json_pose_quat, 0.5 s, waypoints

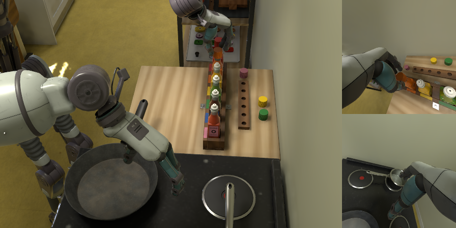R 804 -244 326, 0 0 -100, 100 0 0, 119, tips 21 -14 152, 30 130 154, 6 130 155. L 620 399 195, 0 0 -100, -37 -93 0, 37, tips 22 -29 153, 34 -87 155, 9 -87 154. Base. Camera 1191 -673 1084, -42 56 -71, 83 55 -5
{"right": {"position": [0.804, -0.244, 0.326], "rotation": [0.001, 0.707, 0.707, 0.000], "gripper": 0.119, "thumb": [0.021, -0.014, 0.152], "index": [0.030, 0.130, 0.154], "middle": [0.006, 0.130, 0.155]}, "left": {"position": [0.620, 0.399, 0.195], "rotation": [0.000, 0.982, -0.190, 0.002], "gripper": 0.037, "thumb": [0.022, -0.029, 0.153], "index": [0.034, -0.087, 0.155], "middle": [0.009, -0.087, 0.154]}, "base": [0.000, 0.000, 0.000]}

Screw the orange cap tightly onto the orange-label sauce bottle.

{"right": {"position": [0.805, -0.245, 0.324], "rotation": [0.000, 0.707, 0.707, 0.000]}, "left": {"position": [0.620, 0.399, 0.185], "rotation": [0.000, 0.982, -0.191, 0.001], "gripper": 0.022, "thumb": [0.022, -0.037, 0.153], "index": [0.034, -0.078, 0.155], "middle": [0.009, -0.080, 0.154]}}
